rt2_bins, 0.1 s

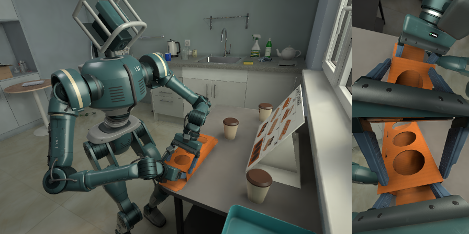R 377 1 16, -12 75 -65, 99 17 2, 85. L 392 10 58, -9 -48 -87, -97 -16 18, 98. Base. Camera 837 -448 589, -63 64 -44, 73 68 -5

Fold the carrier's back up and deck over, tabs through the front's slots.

0 128 128 128 128 128 128 60 128 128 127 128 128 128 28 128 128 128
